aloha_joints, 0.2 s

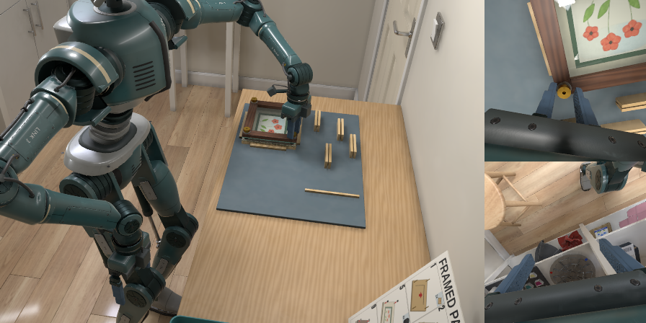R joints 72 86 -124 129 -130 53 -122, 222 -352 16, 0 -1 -100, 1 100 -1, 110. L joints 68 63 -92 100 -104 71 -155, 428 332 68, 0 0 -100, 24 97 0, 29. Torso joints 462. Base. Camera 702 -1020 1003, -25 75 -61, 94 34 4
[1.191, 1.100, -1.600, 1.745, -1.814, 1.239, -2.697, 0.27, 1.249, 1.502, -2.158, 2.248, -2.269, 0.933, -2.137, 1.00, 0.462, 0.000, 0.000, 0.000]

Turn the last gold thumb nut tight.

[1.165, 1.098, -1.565, 1.746, -1.825, 1.254, -2.260, 0.31, 1.249, 1.502, -2.158, 2.248, -2.269, 0.933, -2.138, 1.00, 0.462, 0.000, 0.000, 0.000]
